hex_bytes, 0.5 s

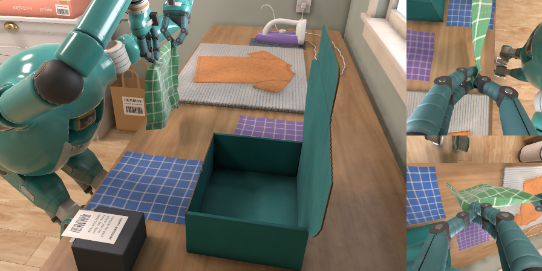R -146 334 964, 11 94 32, 17 -34 93, 0, tips 0 -5 145, 12 1 147, -12 2 146. L -97 354 1149, -8 89 -44, -98 1 19, 0, tips 0 3 144, 12 -2 147, -12 1 145. Base. Camera 1382, 0 53 85, 100 0 0

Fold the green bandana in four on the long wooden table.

8A47D885A844876863FFF8008008008008008008008008007AA9067747C6714866FEF800800800800800800800800800800800800
